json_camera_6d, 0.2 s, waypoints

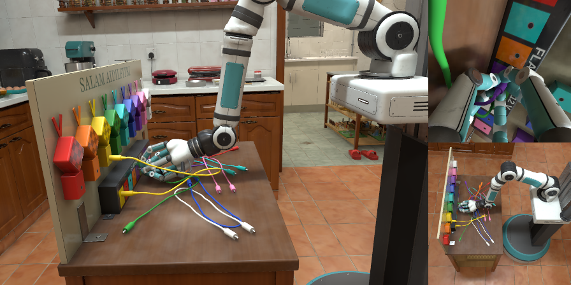R -200 80 975, -91 40 14, -33 -87 36, 8, tips 0 -9 144, 11 -6 145, 10 13 144, -5 8 145, -8 -2 142. Base. Camera 1184, -4 -96 -28
{"arm": {"position": [-0.200, 0.080, 0.975], "rotation": [-0.261, -0.280, -0.924, -0.329, -0.874, 0.358], "gripper": 0.008, "thumb": [0.000, -0.009, 0.144], "index": [0.011, -0.006, 0.145], "middle": [0.010, 0.013, 0.144], "ring": [-0.005, 0.008, 0.145], "little": [-0.008, -0.002, 0.142]}, "base": [0.000, 0.000, 0.000]}

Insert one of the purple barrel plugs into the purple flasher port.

{"arm": {"position": [-0.205, 0.079, 0.975], "rotation": [-0.260, -0.281, -0.924, -0.328, -0.874, 0.358], "gripper": 0.013, "thumb": [0.000, 0.010, 0.130], "index": [-0.019, 0.006, 0.119], "middle": [-0.007, -0.009, 0.123], "ring": [0.013, -0.018, 0.118], "little": [0.017, 0.005, 0.121]}, "base": [0.000, 0.000, 0.000]}
